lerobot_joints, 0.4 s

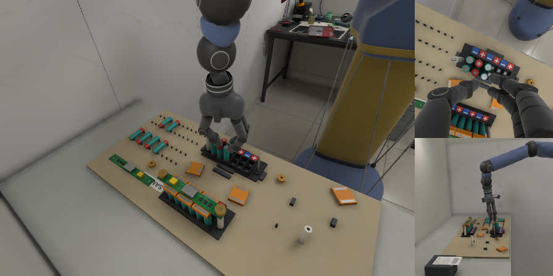R joints 106 55 -120 93 -76 13 25, 752 -486 115, -10 3 -99, -20 98 5, 17, tips 0 -20 176, 15 19 178, -15 19 178. Torso joints 712. Base. Camera 1147 -312 529, -64 -37 -67, -46 88 -5
{"j1.pos": 106.3, "j2.pos": 54.7, "j3.pos": -120.5, "j4.pos": 93.0, "j5.pos": -76.0, "j6.pos": 12.9, "j7.pos": 24.5, "grip.pos": 11, "thumb_x.pos": 0.0, "thumb_y.pos": -20.2, "thumb_z.pos": 176.1, "index_x.pos": 15.2, "index_y.pos": 19.4, "index_z.pos": 178.3, "middle_x.pos": -15.2, "middle_y.pos": 18.6, "middle_z.pos": 178.0, "t1.pos": 711.7, "forward.pos": 0.0, "left.pos": 0.0, "turn_left.pos": 0.0}

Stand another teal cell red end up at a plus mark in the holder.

{"j1.pos": 107.1, "j2.pos": 54.8, "j3.pos": -120.1, "j4.pos": 93.2, "j5.pos": -77.0, "j6.pos": 13.3, "j7.pos": 24.5, "grip.pos": 29, "thumb_x.pos": 0.0, "thumb_y.pos": -37.2, "thumb_z.pos": 177.1, "index_x.pos": 15.2, "index_y.pos": 35.4, "index_z.pos": 178.3, "middle_x.pos": -15.2, "middle_y.pos": 35.6, "middle_z.pos": 178.0, "t1.pos": 711.7, "forward.pos": 0.0, "left.pos": 0.0, "turn_left.pos": 0.0}
